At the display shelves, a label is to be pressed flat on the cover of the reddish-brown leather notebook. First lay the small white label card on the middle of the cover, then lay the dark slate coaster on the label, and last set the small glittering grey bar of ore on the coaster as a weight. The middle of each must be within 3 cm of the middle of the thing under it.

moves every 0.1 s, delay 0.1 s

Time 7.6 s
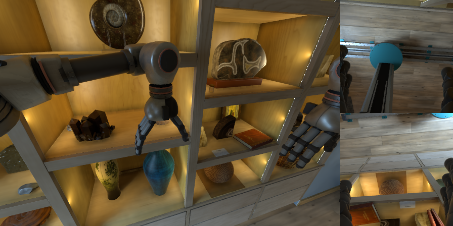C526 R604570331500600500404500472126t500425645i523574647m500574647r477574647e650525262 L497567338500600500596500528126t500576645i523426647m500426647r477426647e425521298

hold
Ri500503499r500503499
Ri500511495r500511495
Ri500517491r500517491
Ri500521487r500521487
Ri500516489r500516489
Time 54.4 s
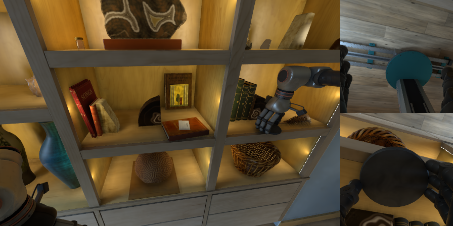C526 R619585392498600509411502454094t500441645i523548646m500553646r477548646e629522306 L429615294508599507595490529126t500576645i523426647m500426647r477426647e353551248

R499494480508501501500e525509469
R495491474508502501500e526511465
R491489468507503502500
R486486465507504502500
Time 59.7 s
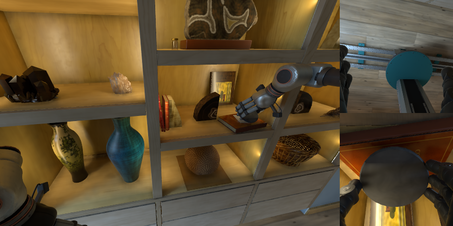C526 R596572403485583553403500474094t500441645i523548646m500553646r477548646e637522296 L429615294508599507595491529126t500576645i523426647m500426647r477426647e353551248

R497503507
R499505504
R500505502
R500504501501500500500
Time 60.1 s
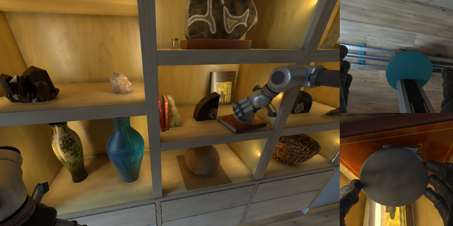C526 R595574407486583554403500475094t500441645i523548646m500553646r477548646e635522299 L429615294508599507595491529126t500576645i523426647m500426647r477426647e353551248

R499502501
hold
hold
hold
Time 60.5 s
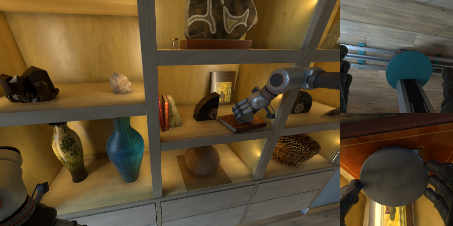C526 R595576407486583554403500475094t500441645i523548646m500553646r477548646e635522299 L429615294508599507595491529126t500576645i523426647m500426647r477426647e353551248

hold
Ri500495500m500493501r500496500
Rt500508503i500508501m500499502r500508501
Rt500499503i500524499m500504502r500526499
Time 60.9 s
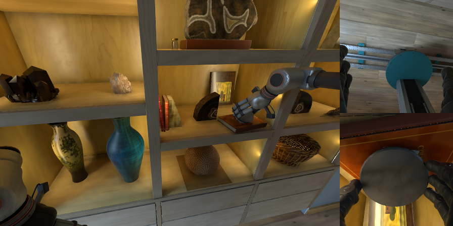C526 R595576407486583554403500475094t500441645i523548646m500553646r477548646e635522299 L429615294508599507595491529126t500576645i523426647m500426647r477426647e353551248

Rt500485501i500541491m500516501r500542491
Rt500480499i500541486m500520499r500540486
Rt500487498i500526488r500524488
Rt500494499i500513491r500513491
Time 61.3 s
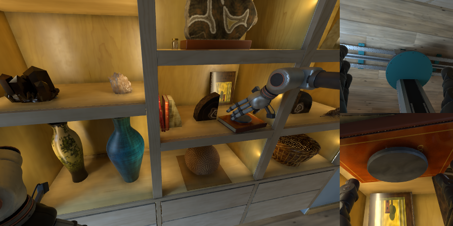C526 R595575407486583555403500475118t500432647i523587640m500568648r477587640e635522299 L429615294508599507595491529126t500576645i523426647m500426647r477426647e353551248

Rt500495498i500508493r500509493
Rt500497499
Ri500503497r500502498
Ri500495504r500495504
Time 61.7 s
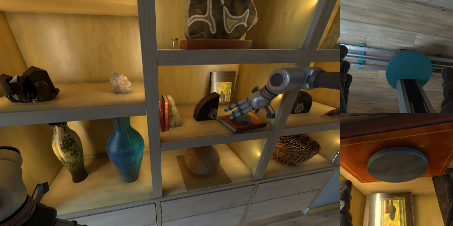C526 R595575407486583554403500475126t500425645i523601630m500574647r477602630e635522299 L429615294508599507595491529126t500576645i523426647m500426647r477426647e353551248

Ri500485511r500485511
Ri500478514r500479513
Ri500479512r500478512
Ri500485508
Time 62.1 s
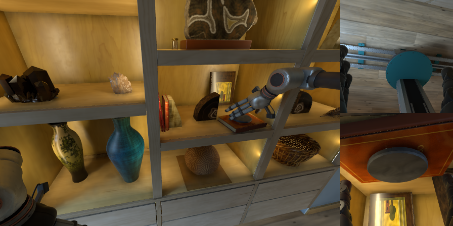C526 R595575407486583554403500475126t500425645i523589639m500574647r477589639e635522299 L429615294508599507595491529126t500576645i523426647m500426647r477426647e353551248

hold
hold
hold
R501495495t500504500i500495500m500496500r500494501
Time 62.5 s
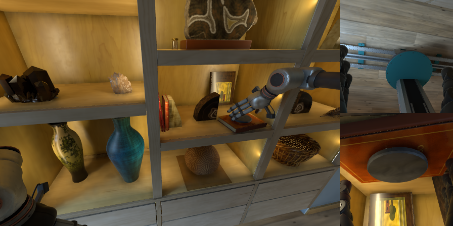C526 R595575407486583554403500475126t500424645i523575647m500574647r477575646e635522299 L429615294508599507595491529126t500576645i523426647m500426647r477426647e353551248

R501490490t500510500i500490500m500490500r500489501
R500487484t500511499i500489499m500489499r500488500
R499486478t500509499i500490499m500490499r500489499
R499485469500499500500t500507499i500490499m500490499r500490499e516506476
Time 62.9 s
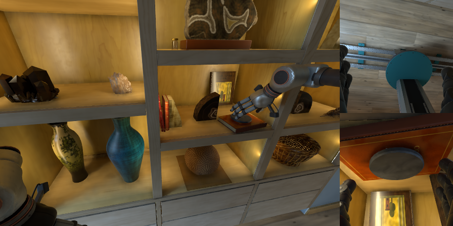C526 R595572403486583555403500475114t500433646i523565647m500564647r477564647e637522295 L429615294508599507595490529126t500576645i523426647m500426647r477426647e353551248

R499484462501499500500t500507500i500488500m500488500r500489500
R499485456501499500500t500507500i500488500m500488500r500488500
R498485452501499501500t500507500i500487500m500487500r500487500
R497485451500499501500t500508500i500495500m500495500r500495500
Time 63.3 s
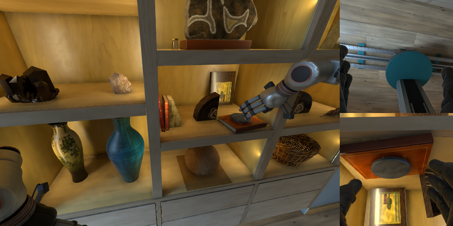C526 R595565387485581556404501473092t500441645i523551646m500551646r477551647e645526283 L429615294508599507595490529126t500576645i523426647m500426647r477426647e353552248

R497487451500498501500t500508500i500495500m500495500r500495500
R498488450500498501500t500509500i500496500m500496500r500496500
R499488450500498502500t500510499
R500489449501498502500t500507500i500495500m500495500r500495500
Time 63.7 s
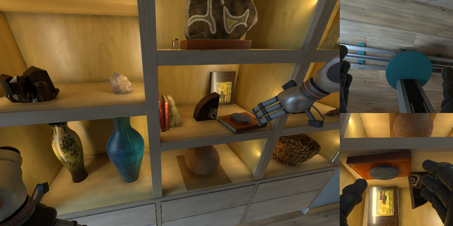C526 R593559365482580558404499471076t500449645i523543646m500543646r477543646e653535268 L429615294508599507595490529126t500576645i523426647m500426647r477426647e353552248

R502492449501498503500t500500499i500499500m500499500r500499500
R504496449502498504500t500503500
R505500451503498504500
R504502460502498504500
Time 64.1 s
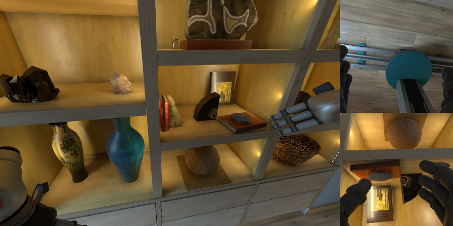C526 R594555343477577560405496468068t500454645i523540646m500540646r477540646e655538245 L429615294508599507595490529126t500576645i523426647m500426647r477426647e353552248

R503503472502498503500
R502502486
hold
hold
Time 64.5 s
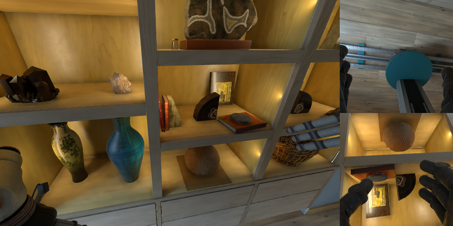C526 R596556330473573562406494466066t500457645i523541646m500541646r477540646e653544228 L429615294508599508595490529126t500576645i523426647m500426647r477426647e353552248

hold
hold
hold
R501500500
hold
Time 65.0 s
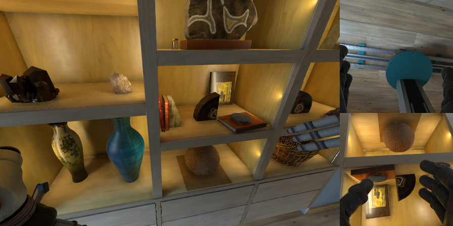C526 R596556330473574562406494466066t500457645i523541646m500541646r477540646e653543228 L429615294508599507595491529126t500576645i523426647m500426647r477426647e353552248

hold
hold
R500498500 L500499500
R500494500e500495500 L500495500e500495500
R500489500e500489500 L500489500e500488500
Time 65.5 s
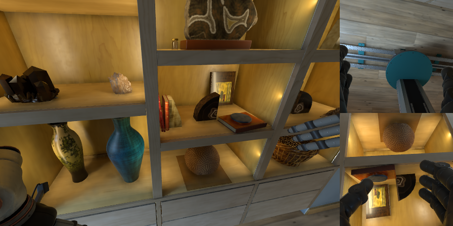C526 R596555330473574562406494466066t500457645i523541646m500541646r477540646e653543228 L429615294508599507595491529126t500576645i523426647m500426647r477426647e353552248

R500484500e500484500 L500483500e500483500
R500479500e500481501 L500478500e500481500
R500477500e500480501 L500477500e500480500
R500479500e500481500 L500480500e500481500
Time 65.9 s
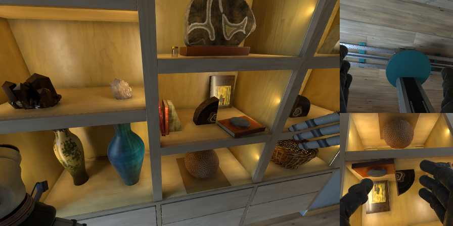C526 R596554330473574562406494466066t500457645i523541646m500541646r477540646e653544229 L429614294508599507595491529126t500576645i523426647m500426647r477426647e353552248

R500481500e500482500 L500481500e500482500
R500482500e500483500 L500482500e500482500
R500483500e500483500 L500483500e500483500
R500483500e500483499 L500483500e500483500
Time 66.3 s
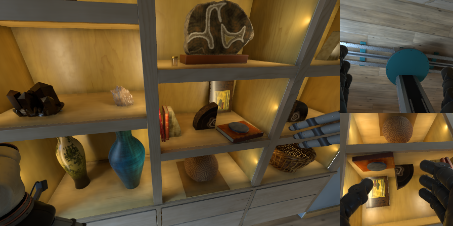C526 R596554330473574562406494466066t500457645i523541646m500541646r477540646e653543229 L429613294508599507595491529126t500576645i523426647m500426647r477426647e353551248

R500483500e500483500 L500483500e500483500
R500483500e500483500 L500483500e500483500
R500483500e500483500 L500483500e500483500
R500483500e500483500 L500483500e500483500
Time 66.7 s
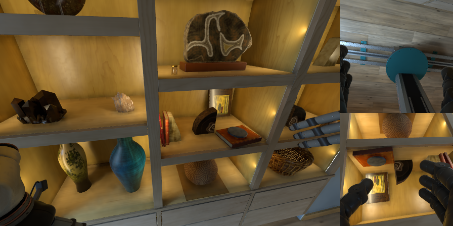C526 R596554330473574562406494466066t500457645i523541646m500541646r477540646e653543229 L429613294508599507595491529126t500576645i523426647m500426647r477426647e353551248

R500483500e500483500 L500483500e500483500
R500484500e500483499 L500484500e500483500
R500484500e500483499 L500483500e500483500
R500483500e500483500 L500483500e500483500
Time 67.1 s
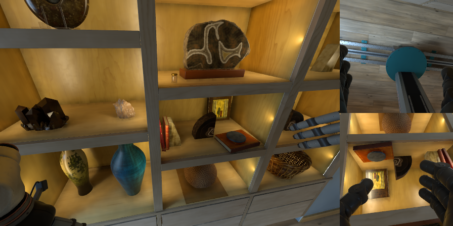C526 R596554330473574562406494466066t500457645i523541646m500541646r477540646e653543229 L429613294508599507595491529126t500576645i523426647m500426647r477426647e353551248

R500483500e500483500 L500484500e500483500
R500484500e500483500 L500484500e500483500
R500483500e500483500 L500482500e500482500
R500484500e500483500 L500484500e500483500
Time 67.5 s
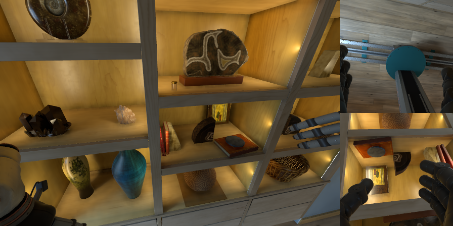C526 R596554330473574562406494466066t500457645i523541646m500541646r477540646e653544229 L429613294508599507595491529126t500576645i523426647m500426647r477426647e353552248

R500488500e500484498 L500488500e500485501
R500494500e500491498 Le499491501
L500499500
hold
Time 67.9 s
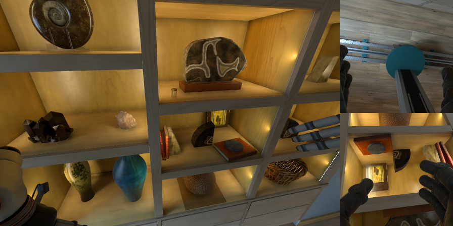C526 R596556330472574562406494466066t500457645i523541646m500541646r477540646e653544228 L429616294508599507595490529126t500576645i523426647m500426647r477426647e353552248

hold
hold
hold
B500505503
B501513508
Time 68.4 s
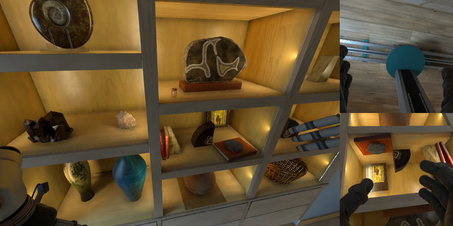C526 R596556330473574562406494466066t500457645i523541646m500541646r477540646e653544228 L429615294508599507595491529126t500576645i523426647m500426647r477426647e353551249

B502521513
B503529517
R496498499500500500500 B504537521
B505544525
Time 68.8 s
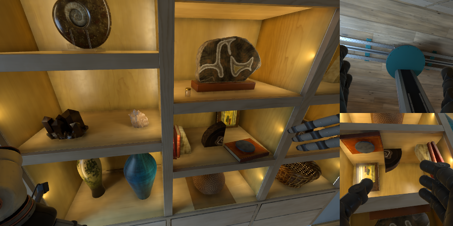C526 R596556330472574562406493466066t500457645i523541646m500541646r477540646e655544227 L429615294507599507595491529126t500576645i523426647m500426647r477426647e355551250

B508549528
B510554531
B510558534
B513562537
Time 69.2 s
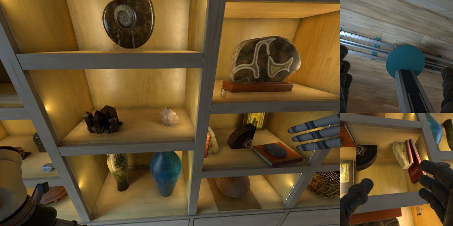C526 R596556330472574562406493466066t500457645i523541646m500541646r477540646e656544226 L429615294507599507595491529126t500576645i523426647m500426647r477426647e356551250

B516564538
B518566538
B521565539
B522564539
